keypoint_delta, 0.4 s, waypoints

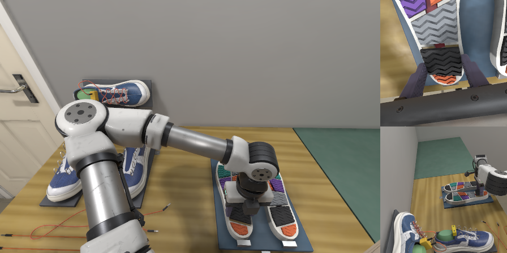R 146 503 235, 0 100 0, 100 0 2, 59. Base. Camera 1366, 0 62 78, 100 0 0

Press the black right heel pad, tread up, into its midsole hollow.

R501507500509499499490499500 B500500500
